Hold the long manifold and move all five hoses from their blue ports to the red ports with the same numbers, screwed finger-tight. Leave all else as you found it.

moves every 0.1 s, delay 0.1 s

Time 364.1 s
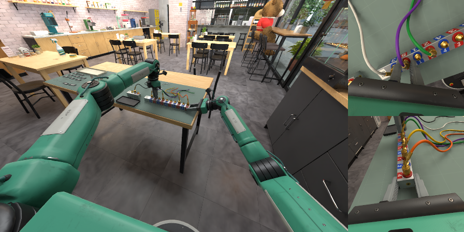C540 R522614406414537535538500593035e586613296 L467611429500600498563498422018e424559346

L500499498500456501500
L501498498501454500500
L500498499501455500500
L500499499500455500500
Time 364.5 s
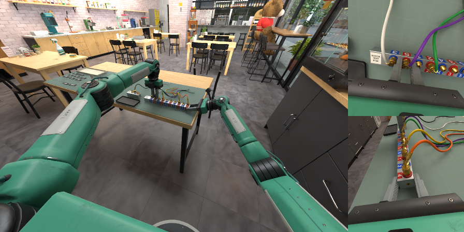C540 R522614406414537535538500593035e586613296 L467611429500600499598500479018e424559346

L501499498500455500500
L501499498500461501492
L500499498500497500500
L500499498500535500500
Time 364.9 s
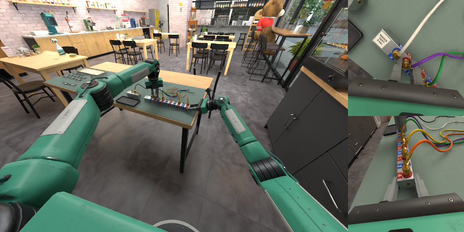C540 R522614406414537535538500593035e586613296 L467611429500600499594501534015e424559346

L500499498500553500500
L500499498500556500493
L500498498500556500500
L500498498500555500500
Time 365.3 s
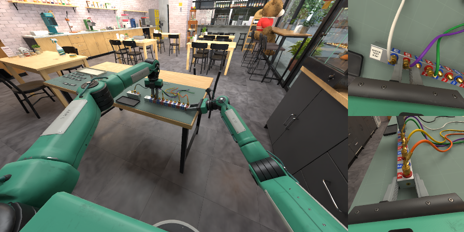C540 R522614406414537535538500593035e586613296 L467611429500600499591500459015e424559346

L500498498500555500500
L500498499500552500510
L500498499500532500503
L501499498500508500500
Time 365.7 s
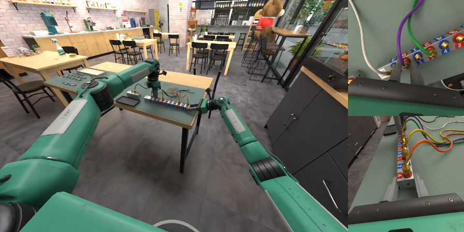C540 R522614405414537535538500593035e586613296 L467611429500600499537499407025e424559346

L501499498500479500500
L501499498500456500500
L501499498500446500500
L500499498500445500500
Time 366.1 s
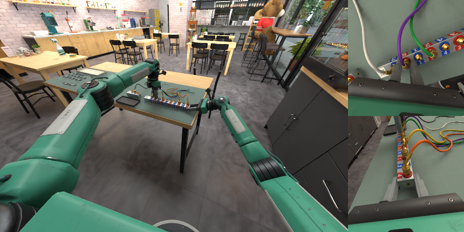C540 R522614406414537535538500592035e586613296 L467611429500600499570499429018e424559346

L500498499500444500500
L500498499500444500500
L501499498500444501500
L500499498500452501492e506499501
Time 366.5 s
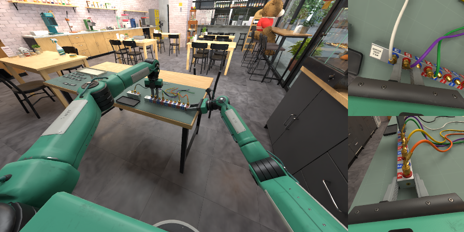C540 R522614406414537535538500592035e587613296 L467611429500600499600500505018e424559346

L501499498500491500500
L500498498500532500500
L500498498500552500493
L500498498500556500500
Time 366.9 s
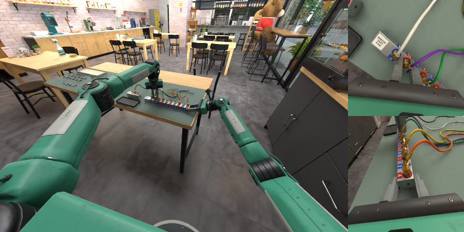C540 R528615404414537535538500593035e593612295 L473611427500600498600500501015e430559344

L500498498500557500500
L500498498500555500500
L500498498500555499500
L500498498500552499510
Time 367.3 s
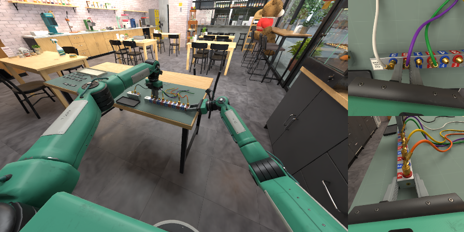C540 R527615404414537535538500593035e592612295 L472611427500600499567499426015e430559344

L500498498500533500503
L501498499500508500500
L501499499500479500500
L501499498500456500500
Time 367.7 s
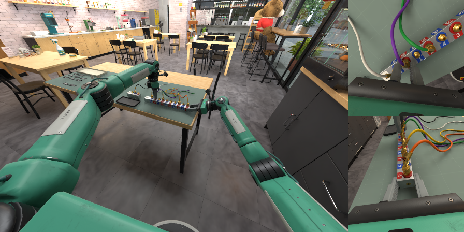C540 R528615404414537535538500593035e593612295 L473611427500600499539499408018e430559344

L500499498500446500500
L500499498500445500500
L500499498500444501500
L501498499500445501500
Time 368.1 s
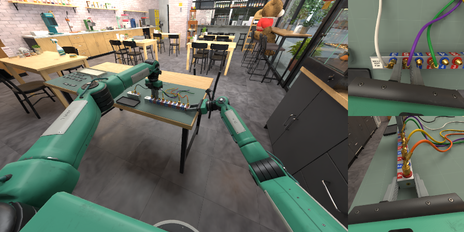C540 R528615404414537535538500593035e592612295 L472611427500600499593499464018e430559344

L501498499500444500500
L501499498500452500492
L500499498500490500500
L500499498500533500500
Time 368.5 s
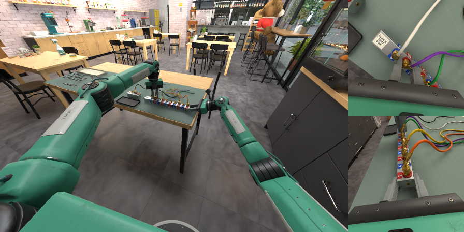C540 R527615404414537535538500593035e592612295 L472611427500600498594500533015e430559344

L500499498500552500500
L500499498500553500493
L500499498500541500500
R500499499500500500500 L500499498500484500500
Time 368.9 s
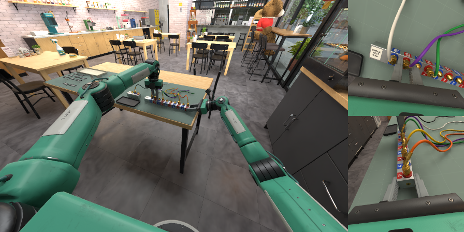C540 R527615404414537535538500593035e592612295 L473611427500600498593500464015e431559344

hold
hold
hold
hold
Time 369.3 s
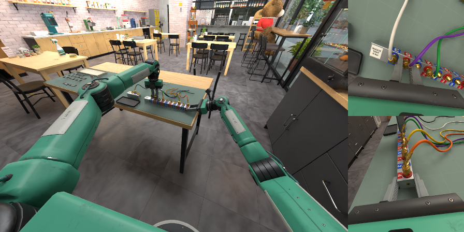C540 R528615404414537535538500593035e592612295 L472611427500600498599500484015e430559344

L500499499500514500500
L500499499500528500500
L500499499500533500500
L500499499501533500500
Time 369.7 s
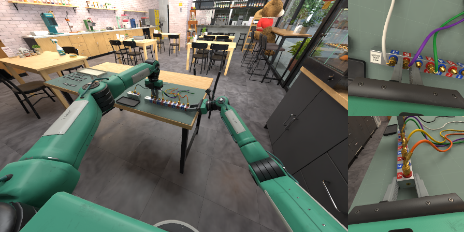C540 R527615404414537535538500593035e592612295 L473611427500600498588499453015e431559344

L500498498501533500500
L500498498500533500500
L500498499500534500500
L500498499500531500500
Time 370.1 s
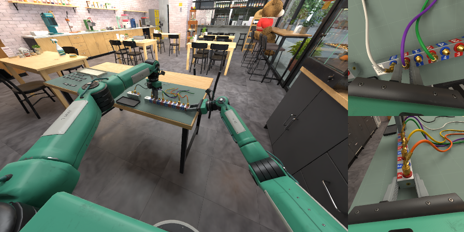C540 R527615404414537535538500593035e592612295 L472611427500600498556499417015e430559344

L500499498500520500500
hold
hold
hold
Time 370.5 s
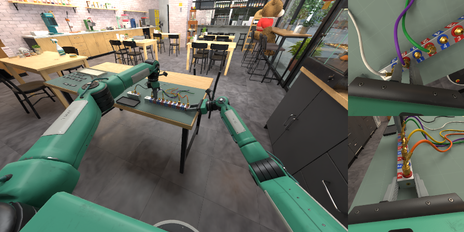C540 R528615404414537535538500593035e592612295 L472611427500600499540499408015e430559344

hold
L502499498
hold
hold
L500499498
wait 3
L502499498500500500510
L503499498500501500503
hold
L503499498500496500500
L503499498500478500500
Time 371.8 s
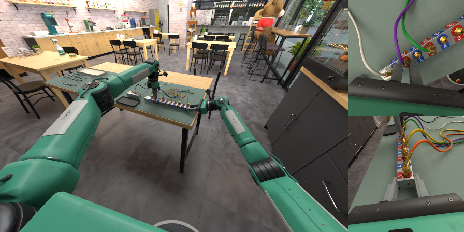C540 R528615404414537535538500593035e593612295 L472611427499600499541499409015e431559344

L503499498500458500500
L501499498500449500500
L500499498500447500500
L500499498500446500500
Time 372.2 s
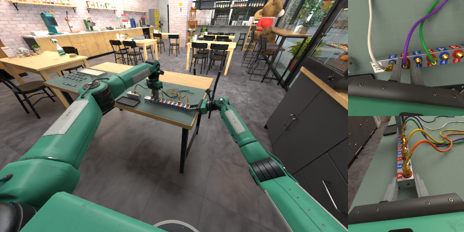C540 R527615404414537535538500593035e592612295 L473611427500600498586499449018e431559344

L501498498500447500500
L501498498500448500500
L501499498500455500492
L501499498500492500500
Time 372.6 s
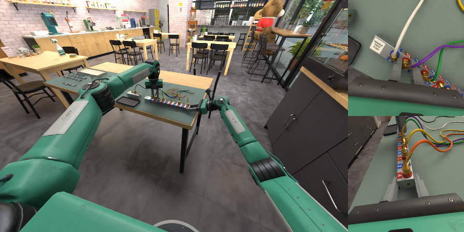C540 R528615404414537535538500593035e593612295 L473611427500600498597500525018e431560344

L502499498500533500493
L501498498500552500500
L500498498500498500500
hold
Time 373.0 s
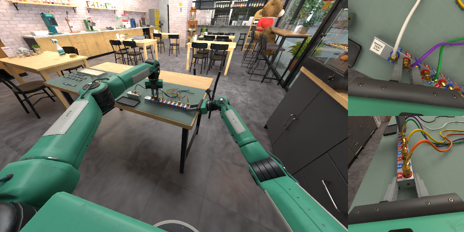C540 R528615404414537535538500593035e593612295 L473611427500600498600500491015e431560344

hold
R501499498
hold
L500499499
L500499499501513500500
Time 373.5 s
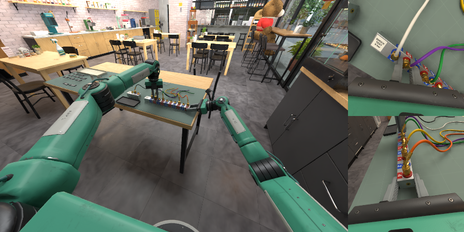C540 R528615404414537535538500593035e592612295 L473611427500600498599500513015e431560344

L500499499501530500500
L500499499500541500500
L501499498500543500500
L501498498500543500500
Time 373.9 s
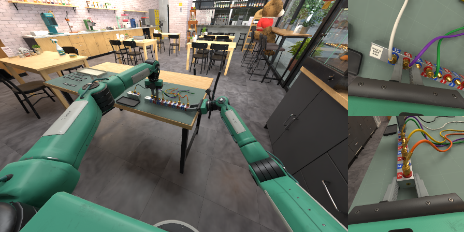C540 R528615404414537535538500593035e593612295 L473611427500600498595500468015e431559344

L500498498500543499500
L500498498500543499500
L500498498500542500500
L501498499500530500500
